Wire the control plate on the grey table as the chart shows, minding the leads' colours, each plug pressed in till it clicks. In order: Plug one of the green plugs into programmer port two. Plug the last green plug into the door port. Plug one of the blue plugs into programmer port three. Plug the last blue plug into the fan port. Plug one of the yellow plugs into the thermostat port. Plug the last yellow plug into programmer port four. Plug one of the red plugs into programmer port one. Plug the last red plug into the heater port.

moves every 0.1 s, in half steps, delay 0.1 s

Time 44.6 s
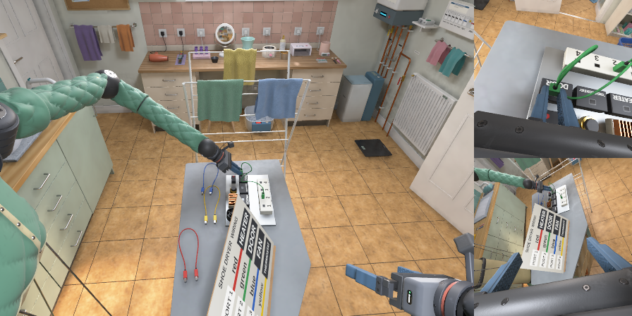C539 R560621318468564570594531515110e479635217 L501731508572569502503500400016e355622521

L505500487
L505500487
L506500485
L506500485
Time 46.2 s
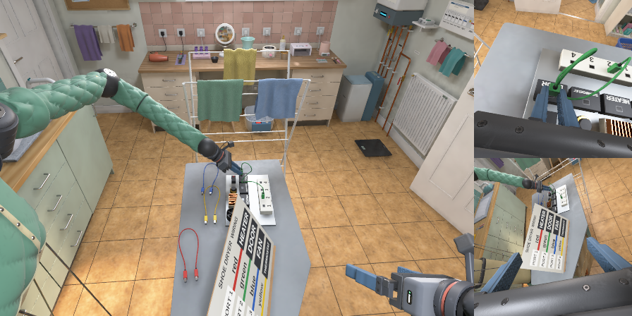C539 R560621319468564570594531515110e479635217 L501729506572569502503499400016e355621522

hold
L495494496
hold
hold
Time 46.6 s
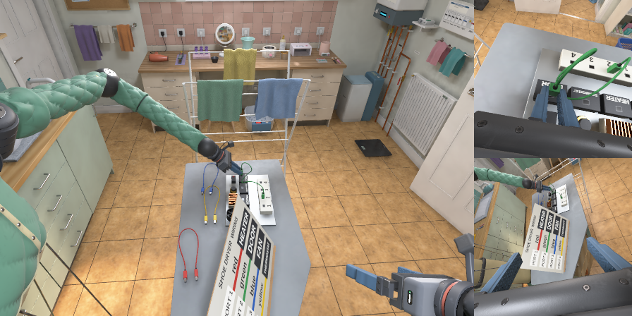C539 R560621319468564570594531515110e479635217 L501729506572569502503500400016e355621522

hold
hold
L501498496502500501500
L503498497501500503500
L501504498
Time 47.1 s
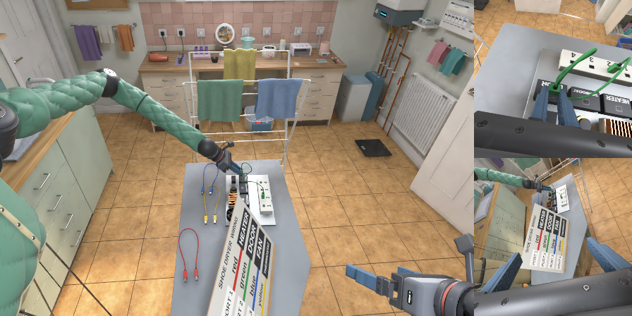C539 R560621319468564570594531515110e479635217 L501729506572569502503500400016e355621522

L498508499
L497510497
L497508497
L497508497
